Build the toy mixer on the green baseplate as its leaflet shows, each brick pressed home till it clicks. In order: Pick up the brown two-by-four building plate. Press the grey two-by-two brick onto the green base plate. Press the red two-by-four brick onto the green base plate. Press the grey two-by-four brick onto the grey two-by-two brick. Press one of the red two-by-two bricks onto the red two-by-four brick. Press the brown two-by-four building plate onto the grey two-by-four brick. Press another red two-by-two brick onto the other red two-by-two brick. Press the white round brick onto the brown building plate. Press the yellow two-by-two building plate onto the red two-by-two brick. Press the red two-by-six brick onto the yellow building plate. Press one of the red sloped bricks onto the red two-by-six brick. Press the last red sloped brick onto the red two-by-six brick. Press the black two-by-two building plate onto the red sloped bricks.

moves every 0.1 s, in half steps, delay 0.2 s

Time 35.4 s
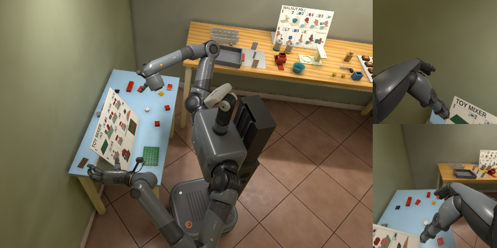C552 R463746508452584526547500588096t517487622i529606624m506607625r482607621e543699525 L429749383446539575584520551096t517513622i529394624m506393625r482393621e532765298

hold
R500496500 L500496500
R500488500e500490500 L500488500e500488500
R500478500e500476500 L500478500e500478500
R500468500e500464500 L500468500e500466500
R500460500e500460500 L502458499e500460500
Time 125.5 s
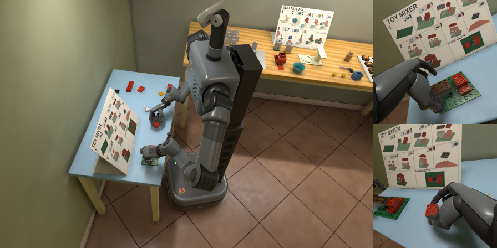C552 R475821496504569428401513507014t515524623i525566625m506544568r487540560e556740578 L470813434496597525600504503045t517496622i527412623m506456575r487460567e532721357

R492480415498506501500m500500497e464534475 L485500457526496491500
R492484413498506501500m500501498r500501499e469540463 L487504456528496493500
R492488413500506500500e476542452 L485508457528496493500
R492492413500506500500e481544443 L490512456526496491500
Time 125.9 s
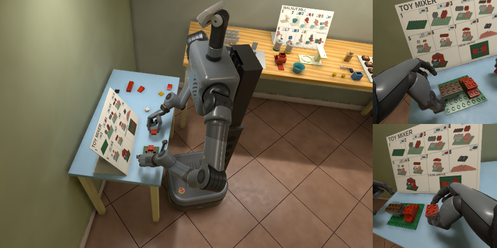C552 R473816478500569428401512511014t515524623i525565625m506544565r487541557e547746576 L467812426500590544600497506045t517496622i527412623m506456575r487460567e538716353

R492496415 L488512458526496494500
R492506434500504500500 L490514466522496495500
R495512457 L494512477516496497500
R499510480497502500500 L494508490
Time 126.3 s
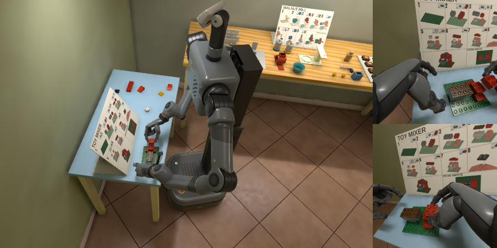C552 R471815460497569428402512515015t515524623i525565625m506545564r487542557e542755564 L465815417503580560599490508045t517496622i527412623m506456575r487460567e550723356

R499504496t505515496r500501500
R500502500500500500500 L498498501500500500500
hold
R500500500
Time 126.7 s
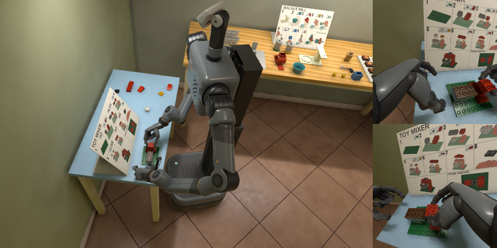C552 R471817456496568427402512516015t516524623i525565625m506545564r486543557e543758558 L464816415503576565599489508045t517496622i527412623m506456575r487460567e553727358

hold
hold
L500500503
hold
hold
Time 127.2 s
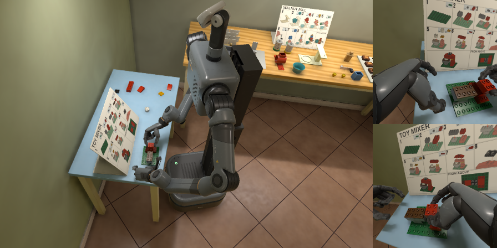C552 R471817455496569427402512516015t517524623i525565625m506545564r486543557e543758558 L464816415503576565599488508045t517496622i527412623m506456575r487460567e553727358

hold
R500506503503502500500
R498510504
R498508501
R500504500
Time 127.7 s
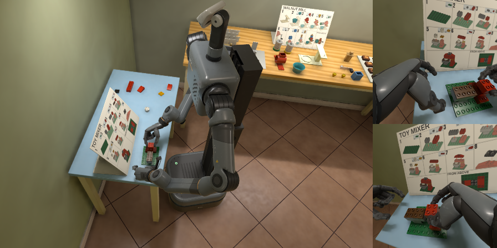C552 R471817456496569428402512517015t517524623i525565625m506545564r486543557e543758558 L464816415503576565599489508045t517496622i527412623m506456575r487460567e553727358

hold
R500504500
Rt502516496
hold
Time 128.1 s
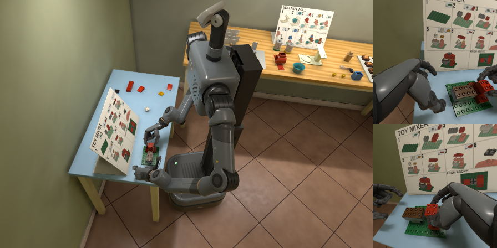C552 R471819456496569428402512517015t517524623i525565625m506545564r486543557e543758557 L464816415503576565599489508045t517496622i527412623m506456575r487460567e553727358

hold
R501506502502500499500t503524493i498478491
R501510502t504530490i498473488
R501514502503500500500i498472488
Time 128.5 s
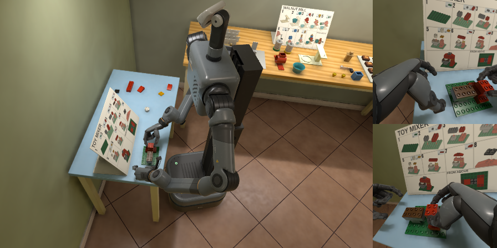C552 R471819456496569428402512517015t517524623i525565625m506545564r486543557e543758557 L464816415503576565599489508045t517496622i527412623m506456575r487460567e553727358

R501518504t504531490
R501520504i498472488 L500500500
R501522504503500497500e494502499
R502524506e494502499
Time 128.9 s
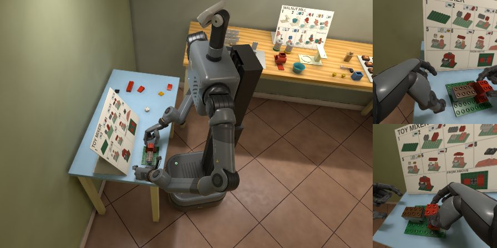C552 R471820456496570428402511517014t517524623i525565624m506545564r486543557e543758557 L464816415503576565599489508045t517496622i527412623m506456575r487460567e553727358

R502526506e497502497
hold
R502524506506502498500
hold
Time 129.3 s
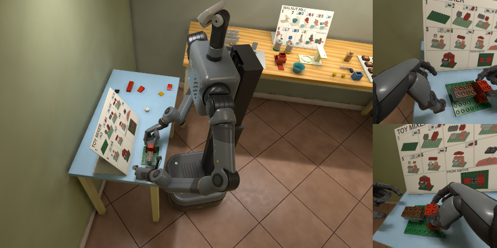C552 R471820456496569428402511516014t518524623i525565624m506545564r486543557e542758557 L464816416503576564599489508045t517496622i527412623m506456575r487460567e553727358

hold
R503520503503500497500t501524493i498478491
R501514502502500499500t500508498i499492498
R500508500t500499500i500501500
